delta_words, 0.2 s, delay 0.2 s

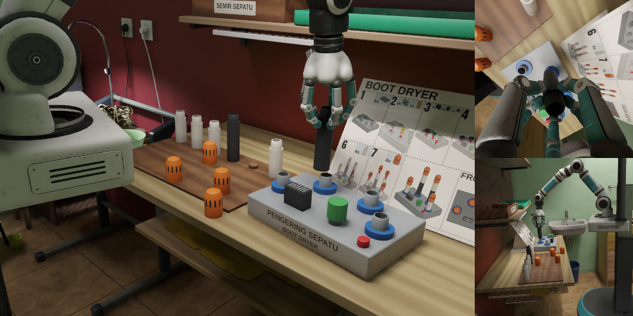R 195 272 912, 8 99 7, 74 -1 -68, 30, tips 0 -25 146, 23 -8 147, 13 18 147, -13 18 147, -23 -8 146. Base. Camera 1254, 0 37 93, 100 -1 0

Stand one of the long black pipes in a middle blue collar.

R right 8 down 5 near 9 tipaway 0 close 15t500513494i482506491m490485491r512484490l517505491
